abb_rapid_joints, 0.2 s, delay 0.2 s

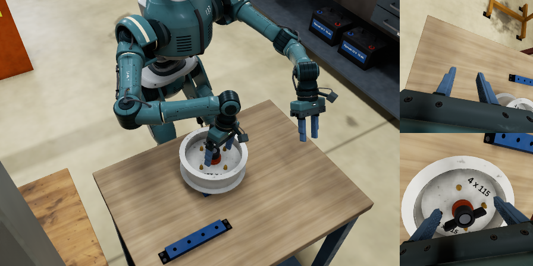R joints 82 41 -79 95 -103 104 43, 495 -227 142, 2 -18 -98, 15 -97 19, 106. L joints 77 8 -57 61 -125 76 35, 670 7 204, 48 -29 -83, -21 -95 22, 42. Torso joints 368. Base. Camera 1049 -805 1137, -50 44 -75, 66 75 0
T_ROB_R: MoveAbsJ [82.2,40.7,-78.6,94.8,-103.0,104.4,42.9], vmax, fine, tool0;
T_ROB_R: g_MoveTo 105.8;
T_ROB_L: MoveAbsJ [77.2,8.0,-57.2,61.1,-125.2,76.1,35.5], vmax, fine, tool0;
T_ROB_L: g_MoveTo 41.5;
Set_torso [368.0];
Set_base [0.0,0.0,0.0];

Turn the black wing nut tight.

T_ROB_R: MoveAbsJ [86.9,43.4,-85.1,90.0,-105.4,103.3,35.6], vmax, fine, tool0;
T_ROB_L: MoveAbsJ [76.3,7.6,-55.7,61.3,-126.5,76.7,35.0], vmax, fine, tool0;
Set_torso [370.1];
Set_base [-0.1,0.0,0.0];
